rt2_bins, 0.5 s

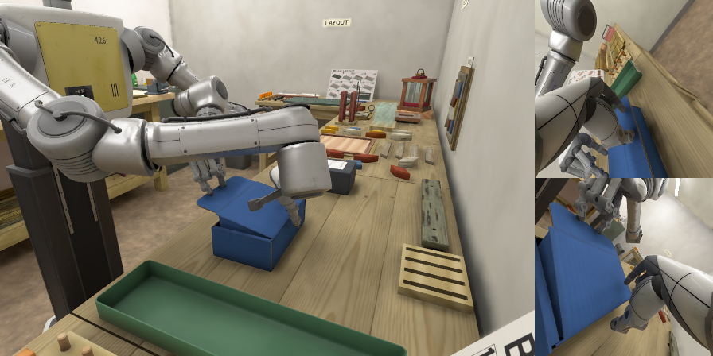R 682 6 89, -3 44 -90, -61 70 36, 50, tips 11 5 134, 16 96 135, 7 47 80, -11 44 71. L 515 -26 122, 40 -1 -92, -10 99 -5, 24, tips 14 -23 134, 17 -78 136, 7 -47 80, -11 -43 71. Base. Camera 903 -572 407, -39 84 -37, 90 43 0

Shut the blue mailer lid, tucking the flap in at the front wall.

0 122 125 120 117 114 110 131 128 128 128 128 128 128 128 128 128 128 128 128 124 128 116 128 136 128 198 128 128 129 128 128 128 128 128 128 128 128 128 128 128 128
